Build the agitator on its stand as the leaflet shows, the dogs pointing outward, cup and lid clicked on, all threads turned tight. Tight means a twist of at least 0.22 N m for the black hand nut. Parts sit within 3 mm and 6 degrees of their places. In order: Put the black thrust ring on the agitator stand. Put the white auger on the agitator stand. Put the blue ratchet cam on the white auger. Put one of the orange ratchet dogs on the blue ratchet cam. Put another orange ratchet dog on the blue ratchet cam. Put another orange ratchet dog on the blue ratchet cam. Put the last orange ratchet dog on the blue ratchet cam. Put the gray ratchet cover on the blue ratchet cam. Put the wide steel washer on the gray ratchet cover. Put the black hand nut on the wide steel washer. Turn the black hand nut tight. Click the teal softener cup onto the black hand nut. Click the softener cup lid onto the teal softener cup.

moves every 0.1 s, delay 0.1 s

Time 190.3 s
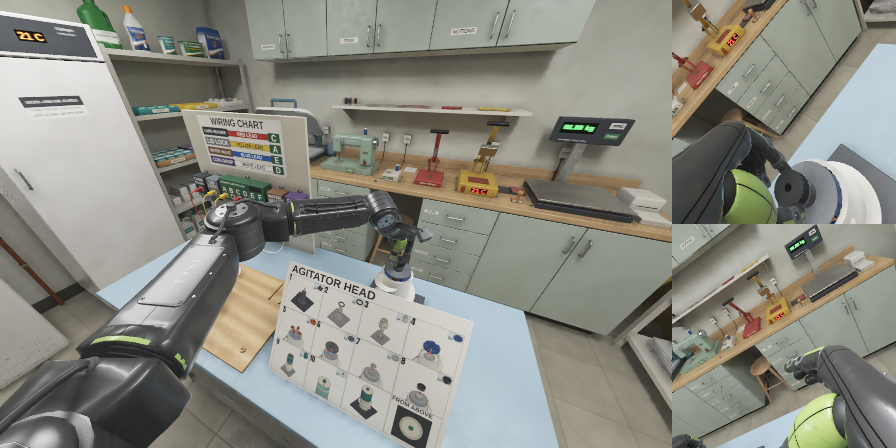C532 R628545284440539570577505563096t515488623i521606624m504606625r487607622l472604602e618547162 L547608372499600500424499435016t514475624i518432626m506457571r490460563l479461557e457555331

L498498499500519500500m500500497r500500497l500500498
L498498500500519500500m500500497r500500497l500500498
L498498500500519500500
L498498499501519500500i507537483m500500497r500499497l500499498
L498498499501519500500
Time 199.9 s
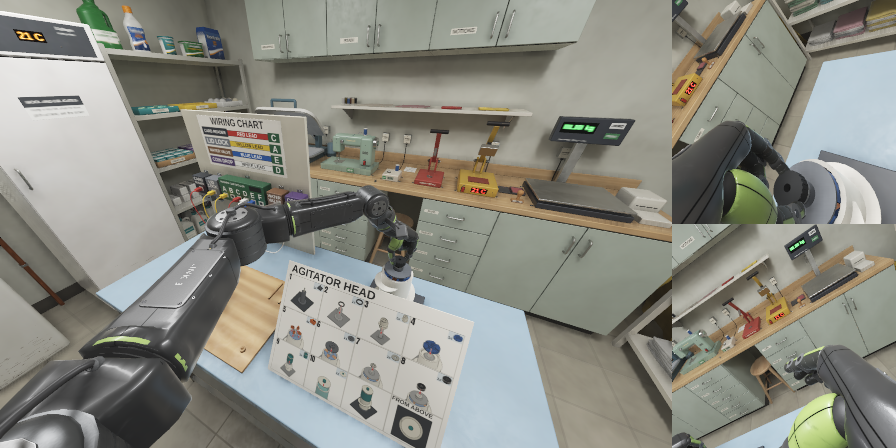C532 R628545283440539570577505563096t515488623i521606624m504606625r487607622l472604602e618547162 L547607371499600501404499471015t516475624i515432625m507457565r490459558l479460553e457559331

L498499499500519500500m500499498r499499499l500499499
L498499499500516499500
hold
R498498499 L498499499500502500500m500499499r500499499l500499499
hold
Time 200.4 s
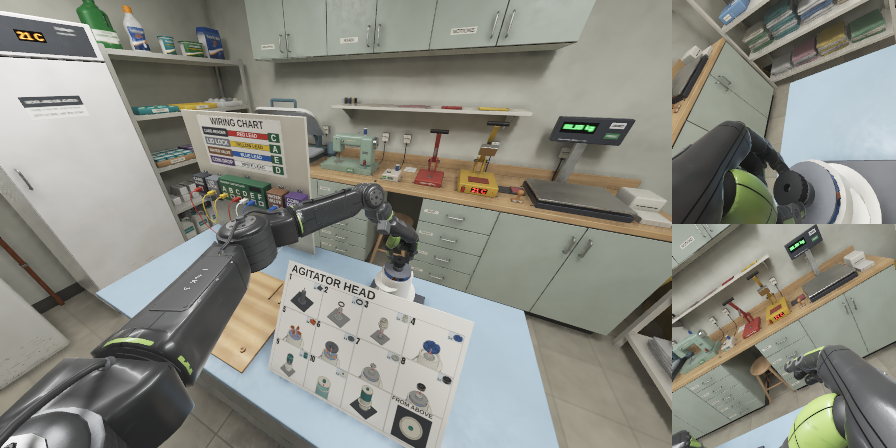C532 R628545283440539570577505563096t515488623i521606624m504606625r487607622l472604602e618547162 L547607371500600501400500495016t515475624i515432625m507456563r490458557l478459552e461562331

hold
Lt502478493i503522493
Lt500498500i500502500
Lt500502500i500498500
Lt500504500i500497500
Lt500510499i500492499m500501503r500501502l500501502
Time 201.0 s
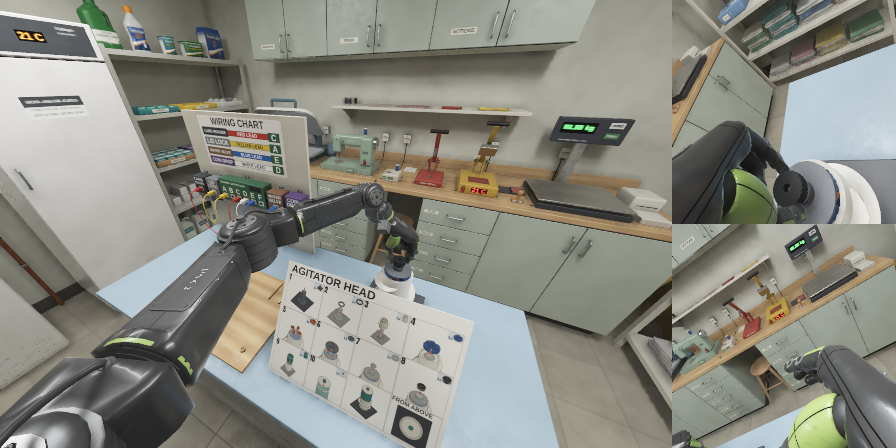C532 R628545283440539570577505563096t515488623i521606624m504606625r487607622l472604602e618547163 L547607371499600501400499495021t515477624i515429626m507455562r490458556l478458551e461562331

Lt500508500i500492500m500501506r500501504l500501503
Lt500504500i500496500l501502505
Lt500499500i500501500m500500506r500501506l500501503
Li500502500m500500506l501502503
Lr500501505l501502503
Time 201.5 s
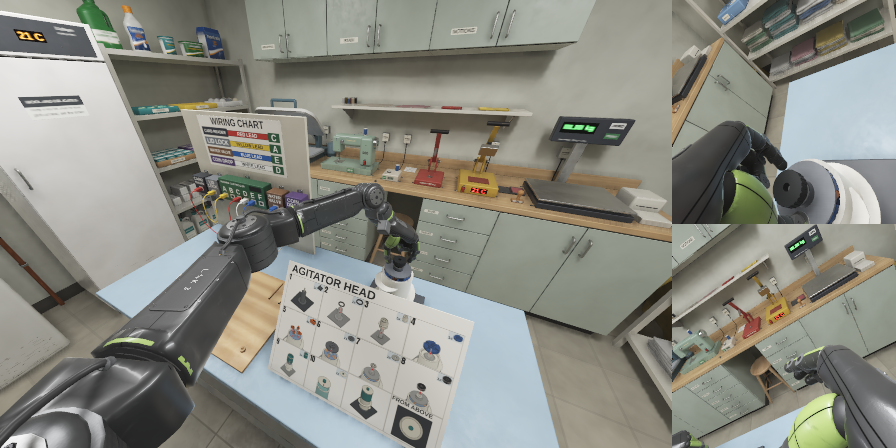C532 R628545283440539570577505563096t515488623i521606624m504606625r487607622l472604602e618547163 L547608371499600501400499495029t515484624i515423625m507456570r490459562l478460556e461562331

Lm500500503r500500502l501501503
Lr500500502
hold
Ll500500501
hold
L499498500
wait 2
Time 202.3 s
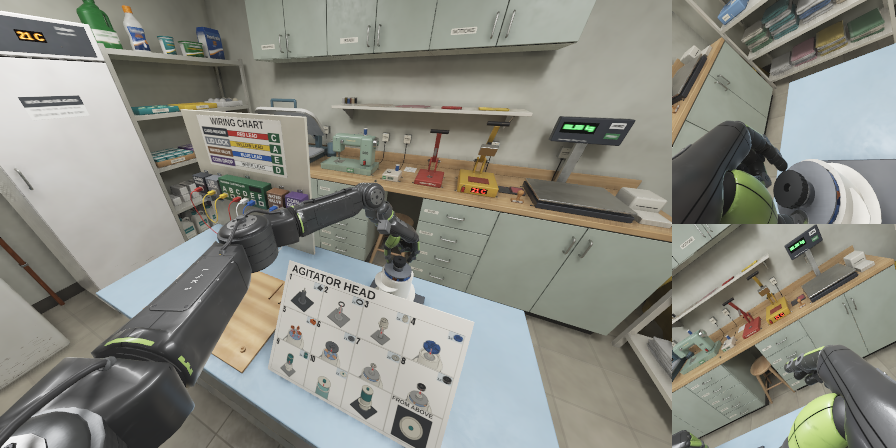C532 R628545283440539570577505563096t515488623i521606624m504606625r487607622l472604602e618547163 L547607372499600501400499495028t515483624i515424625m507456574r490460566l479461560e461562331

L498499500
hold
hold
L499500499
L499500499500498500500
L499499499500486500500e492493501
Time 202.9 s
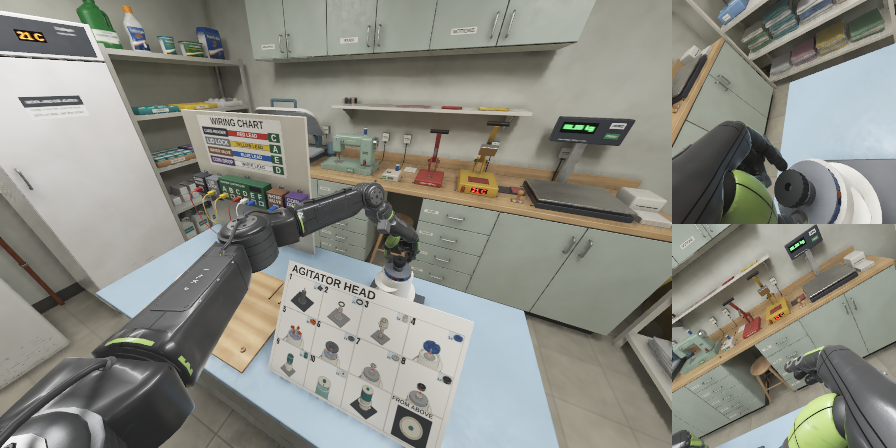C532 R628545283440539570577505563096t515488623i521606624m504606625r487607622l472604602e618547162 L547608372499600500400499494028t515483624i515424625m507456574r490460566l479461560e461562331

L499498500500471500500
L498498500501462500500
L499499499501461500500
L499499498500460499500e504489500
L500499499500457499500
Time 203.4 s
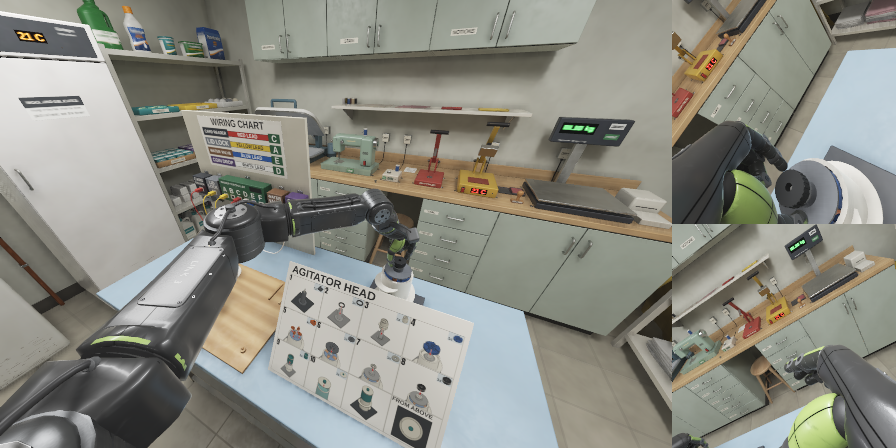C532 R628545283440539570577505563096t515488623i521606624m504606625r487607622l472604602e618547162 L547608372499600501424499435028t515483624i515424625m507456574r490460566l479461560e457555331

L499499499500456499500
L500498499500454499500
L499500499500453500500
L499500500500452500500
L498499499500452500500
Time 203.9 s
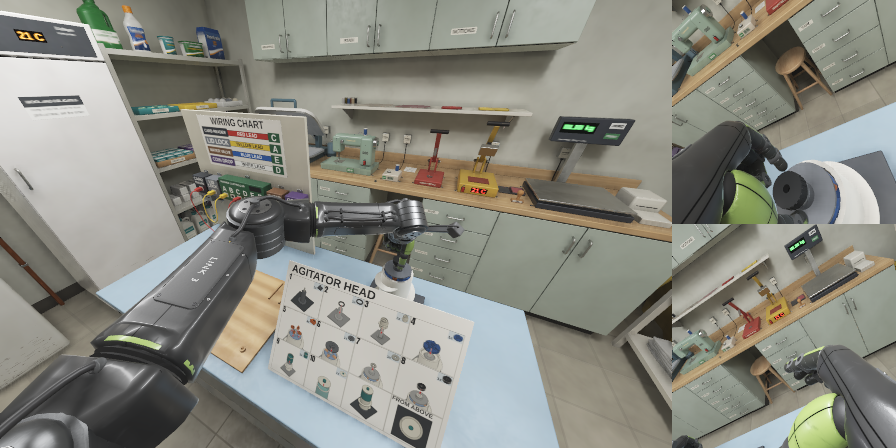C532 R628545284440539570577505563096t515488623i521606624m504606625r487607622l472604602e618547163 L547607372499600501488501401028t515483624i515424625m507456574r490460566l479461560e467552330

L498500498499452500500e550501484
L498501498499455500500
L498500498500472501500e535501485
L498500497499490501500
hold
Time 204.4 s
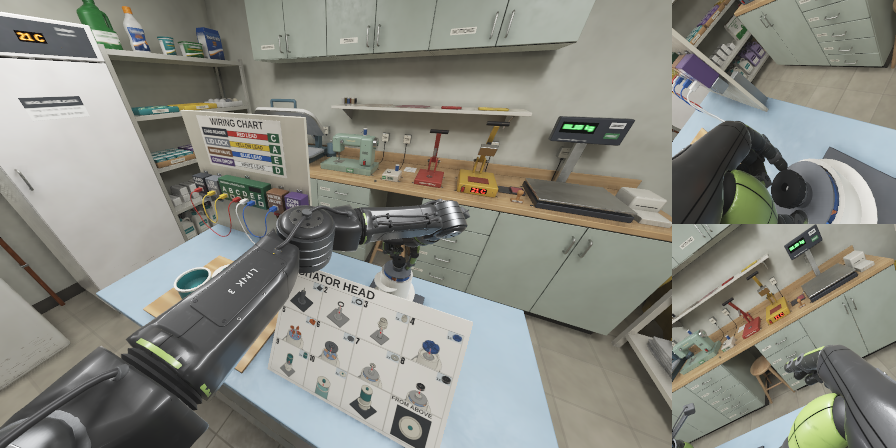C532 R628546284440539570577505563096t515488623i521606624m504606625r487607622l472604602e618548163 L547608372499600501554502416028t515483624i515424625m507456574r490460566l479461560e488554323

hold
L498499499500500500500
hold
L500498499t500496500i500505500
L500497500
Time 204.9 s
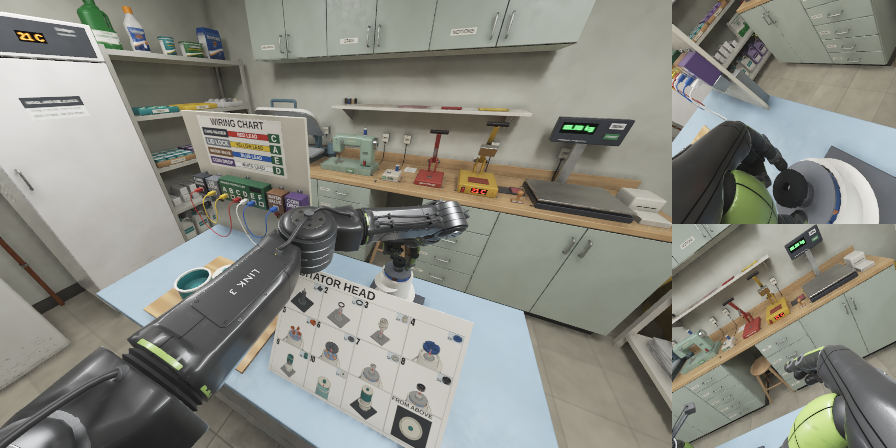C532 R628546283440539570577505563096t515488623i521606624m504606625r487607622l472604602e618547162 L547608372499600501555501416028t515483624i515424625m507456574r490460566l479461560e489553323

L499496500t500496500i500505500
Lt500496500i500505500
L498498500500512500500i500505500
L499499500500533500500t500497500i500501500
L498498500500548499500t499500500e450492518
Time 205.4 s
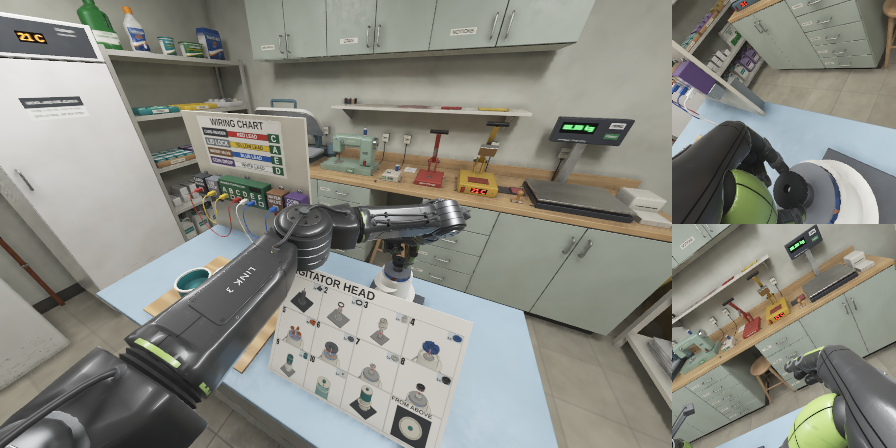C532 R628546284440539570577505563096t515488623i521606624m504606625r487607622l472604602e617547163 L547607372498600501535501406020t516478624i515430626m507456574r490460566l479461560e483552326

L497498499500555499500t499494499i501509498m500500499r500500499l500500499
L497498499500556500500t500486497i502516496m500500497r500500497l501500498
L499498500500556500500t501480495i503521494l501499497e458504507
L499498500500554500500m500500497r500500497e468502504
L499497500500547499500t501480495i503521494m500500497r500500497l501500497
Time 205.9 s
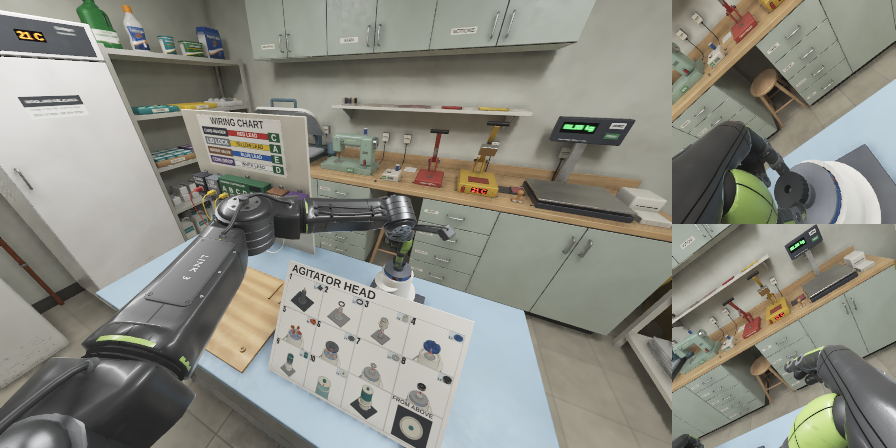C532 R628545283440539570577505563096t515488623i521606624m504606625r487607622l472604602e618547163 L548607372498600501440499420017t516476624i515432625m507456571r490460563l479460557e460551331

L498497500500542499500m500500497r500500497l500500498
L498497500500539499500i503520494m500500497r500500497l500500498
L498498500499539499500m500500497r500500497l500500498
L498498500499539499500
L499499499501487500500t499481495m500500497r500499498l500499498
